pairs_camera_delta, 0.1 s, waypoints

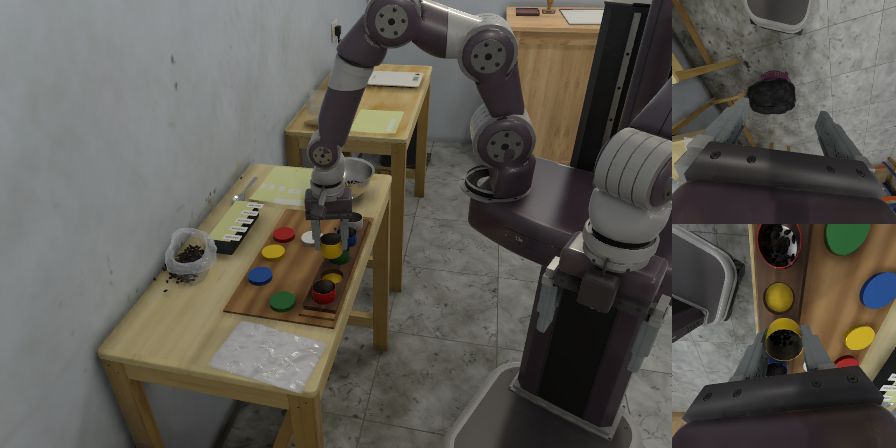R -11 39 1161, 4 83 55, -100 3 3, 47. L 299 133 637, 4 83 55, 77 32 -55, 94. Base. Camera 755, -4 -83 -55

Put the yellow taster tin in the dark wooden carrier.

R: position x=+0 y=+0 z=+0 rotation rx=+0.0 ry=+0.0 rz=+0.1 grip=-10 | L: position x=+1 y=+0 z=+0 rotation rx=+0.0 ry=-0.1 rz=+0.1 | base forward=+0 left=+0 turn_left=+0.0
